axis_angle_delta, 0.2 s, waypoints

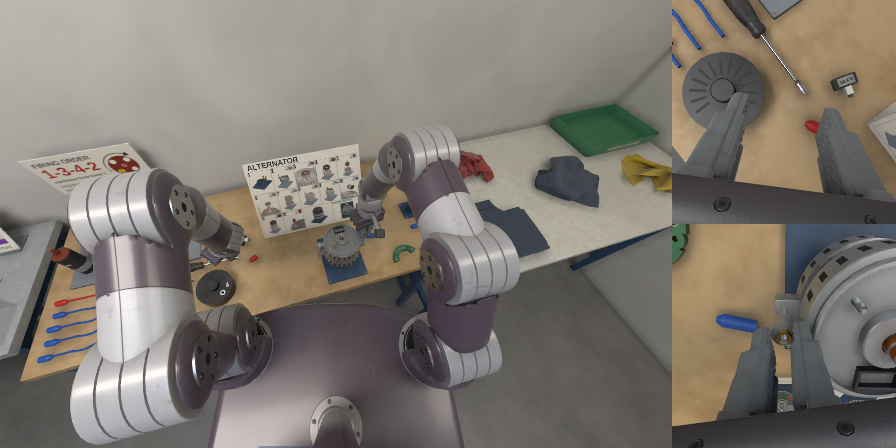R 435 -95 156, 0 1 -100, -46 89 1, 16. L 333 345 221, 28 47 -84, 86 -51 -1, 52. Base. Head 0 58. Camera 11 1 882, 53 0 -85, 0 -100 0

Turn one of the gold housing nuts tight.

right position: 0.0 0.0 0.0; rotation: 0.00 -0.02 1.00 28.0
left position: 0.0 0.0 0.0; rotation: 0.94 -0.33 0.02 0.1
base: 0.0 0.0 0.0
